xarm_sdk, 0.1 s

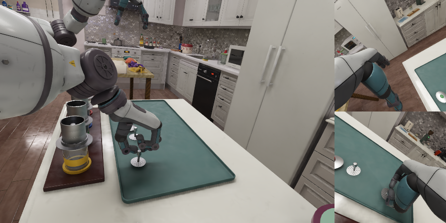R 727 -396 42, 0 -1 -100, 100 -4 0, 0, tips 24 43 133, 27 70 136, 9 54 88. L 819 189 383, 0 0 -100, -100 0 0, 119, tips 22 14 152, 30 -130 154, 6 -130 154. Camera 607 -798 353, 39 83 -39, 92 -38 11
right.set_servo_cartesian([726.6, -395.9, 41.8, 179.8, 0.4, 87.5])
right.set_gripper_position(0)
right.move_thumb(24.2, 43.1, 133.2)
right.move_index(27.3, 70.0, 135.9)
right.move_middle(8.8, 53.7, 87.6)
left.set_servo_cartesian([818.7, 189.0, 383.4, -180.0, 0.1, -90.1])
left.set_gripper_position(850)
left.move_thumb(21.5, 13.6, 151.9)
left.move_index(29.9, -129.6, 153.6)
left.move_middle(5.8, -130.1, 154.5)

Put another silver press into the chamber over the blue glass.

right.set_servo_cartesian([724.3, -390.8, 74.4, 179.8, 0.4, 87.6])
right.set_gripper_position(3)
right.move_thumb(24.2, 46.1, 132.1)
right.move_index(27.3, 68.1, 133.8)
right.move_middle(8.8, 53.5, 84.8)
left.set_servo_cartesian([818.4, 189.2, 383.6, -179.9, 0.1, -90.1])
